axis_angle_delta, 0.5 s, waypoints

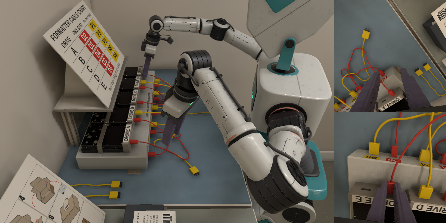R 668 -217 103, 24 7 -97, -27 96 0, 14. L 376 321 211, 25 -7 -97, 26 97 0, 44. Base. Camera 217 867 722, 24 -77 -60, -96 -29 -1

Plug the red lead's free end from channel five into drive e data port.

right position: -0.3 -0.1 0.0; rotation: 0.60 -0.79 0.12 0.5; gripper: 4.4
left position: 0.0 0.0 0.0
base: 0.0 0.0 0.0
